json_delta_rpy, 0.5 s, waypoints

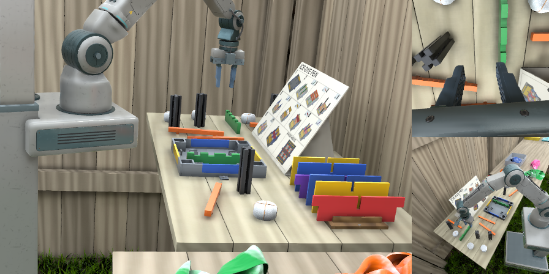R 613 146 160, -1 0 -100, 96 -29 -1, 38. Base. Camera -481 -1554 544, 50 82 -28, 86 -50 8

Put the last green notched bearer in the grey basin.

{"arm": {"position": {"x": 51.0, "y": 0.5, "z": -85.5}, "rotation": {"roll": -0.3, "pitch": 0.2, "yaw": -1.5}}}
